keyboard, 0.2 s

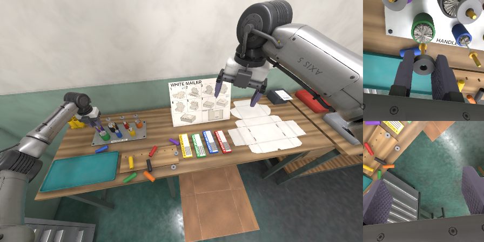R 161 250 313, 0 100 0, 91 0 -42, 94. L -488 582 473, 0 100 -1, 98 0 17, 26. Camera 741, 0 76 65, 100 0 0

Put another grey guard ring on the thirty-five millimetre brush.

L> a1 f5 x10
